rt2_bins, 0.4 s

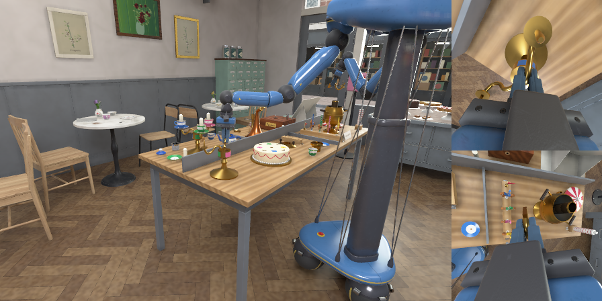R 661 -113 442, 52 9 -85, 72 -58 38, 11. L 47 789 183, -2 2 -100, -31 -95 -1, 11. Base. Camera -1256 945 555, 94 -11 -31, -12 -99 1

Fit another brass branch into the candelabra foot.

0 128 128 128 128 128 128 255 128 128 125 128 128 128 255 128 128 128
